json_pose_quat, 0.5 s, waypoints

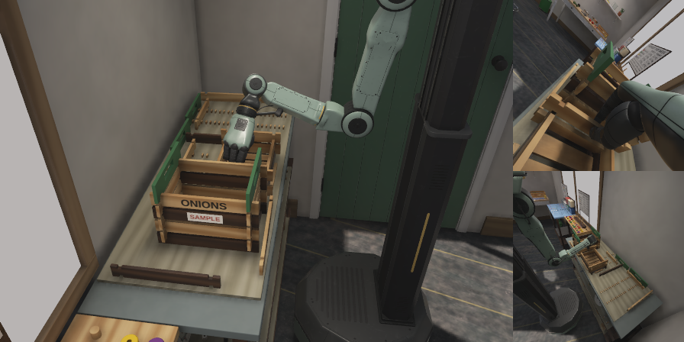R 496 140 135, 16 12 -98, 13 98 14, 0, tips 20 43 148, 22 66 150, 8 53 78, -13 46 71. Base. Camera 294 1272 948, 10 -81 -58, -99 -12 -1
{"arm": {"position": [0.496, 0.140, 0.135], "rotation": [0.074, 0.073, 0.992, 0.065], "gripper": 0.000, "thumb": [0.020, 0.043, 0.148], "index": [0.022, 0.066, 0.150], "middle": [0.008, 0.053, 0.078], "ring": [-0.013, 0.046, 0.071]}, "base": [0.000, 0.000, 0.000]}

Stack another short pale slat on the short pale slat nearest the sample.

{"arm": {"position": [0.495, 0.139, 0.124], "rotation": [0.075, 0.071, 0.992, 0.068], "thumb": [0.021, 0.058, 0.143], "index": [0.024, 0.052, 0.144]}}
